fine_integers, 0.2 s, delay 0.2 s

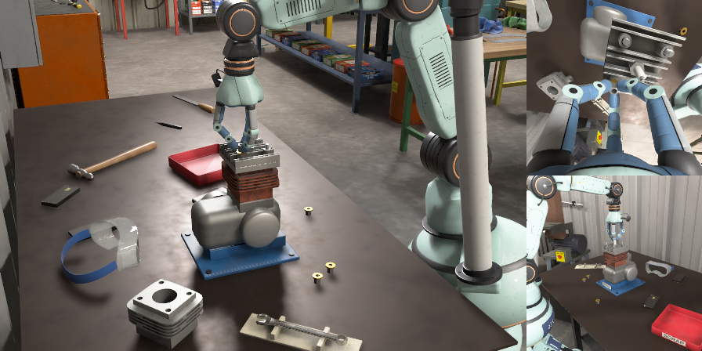R 377 247 266, 0 0 -100, -91 -41 0, 10, tips 0 -13 145, 11 7 145, -12 7 146. Base. Camera -63 1305 711, 32 -85 -41, -94 -35 0
37735,24690,26602,26373,-16978,-14,1009,0,-1288,14534,1068,655,14517,-1201,666,14593,0,0,0

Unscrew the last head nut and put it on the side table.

37720,24694,26587,26334,-17043,-5,1720,0,-1557,14517,1535,847,14468,-1395,863,14475,-16,8,0
